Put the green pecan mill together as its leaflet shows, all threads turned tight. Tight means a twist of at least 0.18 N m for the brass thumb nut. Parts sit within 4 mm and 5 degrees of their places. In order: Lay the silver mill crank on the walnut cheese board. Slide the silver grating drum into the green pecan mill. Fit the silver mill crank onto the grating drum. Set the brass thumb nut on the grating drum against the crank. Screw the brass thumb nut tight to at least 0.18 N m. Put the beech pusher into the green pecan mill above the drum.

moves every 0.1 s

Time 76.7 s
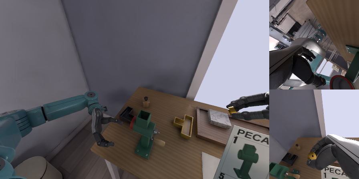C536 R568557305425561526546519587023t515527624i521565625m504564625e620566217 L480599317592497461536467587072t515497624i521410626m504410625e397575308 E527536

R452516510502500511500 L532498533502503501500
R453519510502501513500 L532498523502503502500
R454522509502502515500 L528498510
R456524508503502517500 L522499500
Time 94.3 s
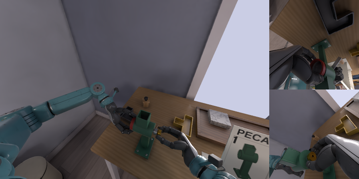C536 R524598313410500543542526587032t515522624i521570625m504570624e583611206 L496599327591500458520412544053t514488624i522421625m504420625e401575312 E527536

R500501500514500494500 L501499499463501517500
R500500500509500496500 L501499499476501511500
R499500500504500498500 L501499500490501504500
hold
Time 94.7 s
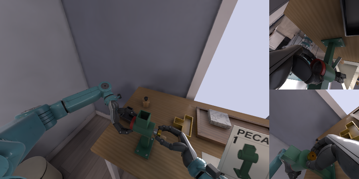C536 R524598313410500543543511590033t515523625i521571626m504571625e584610205 L496599327590500457534438571053t514488624i522421625m504420625e409578315 E527536

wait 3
L502499499
Lt503478497i498512499
hold
hold
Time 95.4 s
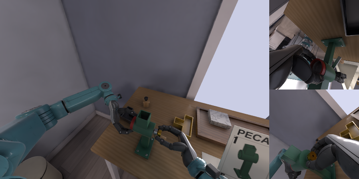C536 R524598313410500543543511590033t515523625i521571626m504571625e584610205 L496598327590500457534438571053t515488624i521420625m504420625e410578315 E527536

Rt501502500i500498500
Rt501506500i500494500m500495500
hold
Rt500501500
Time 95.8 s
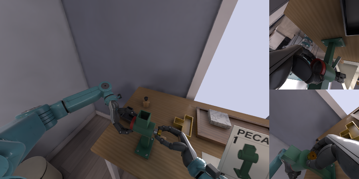C536 R524598313410500543543511590026t515525625i521567626m504567625e584610205 L496598327590500457534438571053t516488624i521420626m504420625e410578315 E527536

R501500500t500505499i500497499m500501500
Rt501510497i499495498m500500499
Rt501513497i499493498
R501500500497500502500t501511497 L502500500507500496500
R501501500493500504500t501512497i500492498m500499500 L502500500518500491500
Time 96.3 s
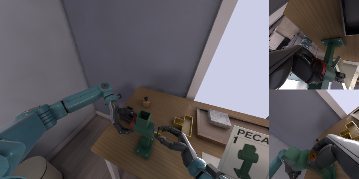C536 R524598313410500543543512589024t515527624i521566625m504567624e584610205 L496598327590500457533435569053t516488624i520420626m504420625e409578315 E527536

R501501500488500506500 L502499500531500486500t499478497i500513498
R501501501484500507500 L502499500541500481500
R501501501481500508500e499500507 L502499500546500478500
R502501501481500508500 L502499500548500477500
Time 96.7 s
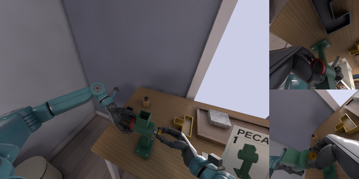C536 R524598313410500543540536584023t514527624i522565625m504566624e583611207 L496598327590500457511404524053t517488624i521420625m504420625e398574309 E527536

R502501501481500508500 L502499500549500477500
R502501501481500509500t502511497i499494498 L502499500549500477500
R501501501481500509500t503510498 L502499499549500477500e476488477
R501501501481500508500 L502498499548500477500t498478496
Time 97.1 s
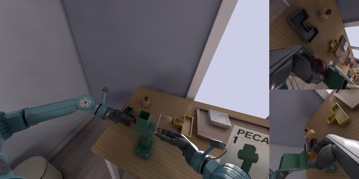C536 R524598313410500543534562571024t514527624i521565625m504566624e583610211 L496598327590499456478413456053t517488624i521420625m504421625e386569299 E527536

R502501501481500508500 L502498498547500478500
R502502500482500508500 L503499498546500479500
R502502500483500508500 L502499498545499479500
R502501501483500508500 L501499498544499479500
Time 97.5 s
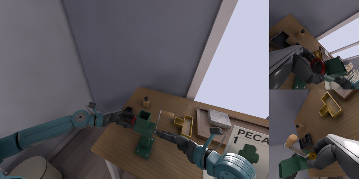C536 R524598313410500543524582552024t515526625i521565625m504566624e583609217 L496598327590500456458468415053t516488624i521420625m504420625e386587282 E527536

R502501501483500507500 L501500499542499479500
R502501500484500506500 L502500499539500481500
R502502500487500505500 L502500499532500484500
R502502501493500503500 L502500499518500491500t498478497
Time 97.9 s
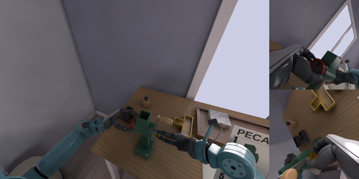C536 R524598313410500543516593533024t515527625i521565625m504566624e583608222 L496598327590500457458528413053t516488624i521420625m504420625e408610265 E527536

L502500499507500497500
hold
hold
Rt502507499i500497500 L502500499498500501500
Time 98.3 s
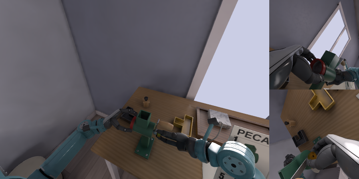C536 R524598313410500543515594531024t515526625i521565625m504566624e583608223 L496598327590500457459534415053t515488624i521420625m504420625e411611264 E527536

R502502500502501499500t500502500i500499500 L502500499494500502500
R501501500506500497500t500499500i500501500m500501500 L502501499486500507500
R501501500510500495500t500499500i500502500m500502500 L502501500476500511500
R500501500513500494500t500499500i500503500m500503500 L502501500467500516500t501477497i499512499e449459529
